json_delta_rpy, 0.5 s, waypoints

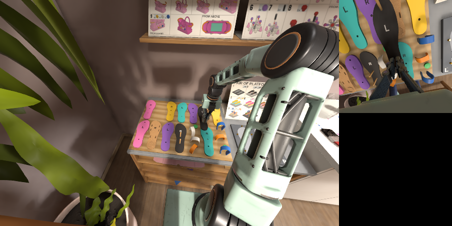R 526 -29 140, 0 1 -100, 0 -100 -1, 5. Base. Camera 0 145 714, 69 8 -72, 12 -99 0

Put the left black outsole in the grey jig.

{"arm": {"position": {"x": -66.6, "y": -183.3, "z": 3.1}, "rotation": {"roll": -0.5, "pitch": 0.0, "yaw": -0.5}, "grip": 0.00}, "base": {"forward": -0.1, "left": -0.3, "turn_left": 0.0}}
